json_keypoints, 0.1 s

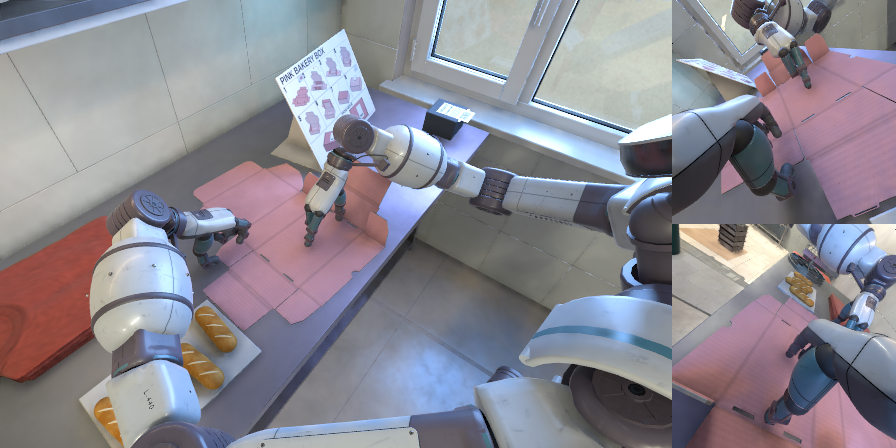R 706 55 21, 1 1 -100, -9 100 1, 68, tips 21 -3 154, 21 116 156, 8 54 84. L 806 279 20, 1 -12 -99, -8 99 -12, 33, tips 24 -21 138, 24 -95 139, 9 -54 93. Camera 237 505 738, 47 -49 -73, -69 -72 4
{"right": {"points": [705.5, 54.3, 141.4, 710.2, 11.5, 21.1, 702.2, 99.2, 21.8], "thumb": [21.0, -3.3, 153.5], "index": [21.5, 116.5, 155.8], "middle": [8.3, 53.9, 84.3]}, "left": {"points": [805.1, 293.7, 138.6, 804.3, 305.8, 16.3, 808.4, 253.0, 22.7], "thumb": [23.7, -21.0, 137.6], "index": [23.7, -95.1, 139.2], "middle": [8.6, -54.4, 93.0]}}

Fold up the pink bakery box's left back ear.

{"right": {"points": [707.0, 52.4, 127.7, 710.0, 20.6, 6.9, 703.8, 90.0, 8.6], "thumb": [22.0, 18.2, 154.4], "index": [22.6, 100.0, 156.5], "middle": [9.3, 53.9, 80.3]}, "left": {"points": [807.1, 292.7, 128.6, 806.5, 304.9, 6.3, 810.5, 252.0, 12.7], "thumb": [23.8, -20.5, 138.4], "index": [23.7, -95.3, 139.2], "middle": [8.6, -54.5, 93.2]}}
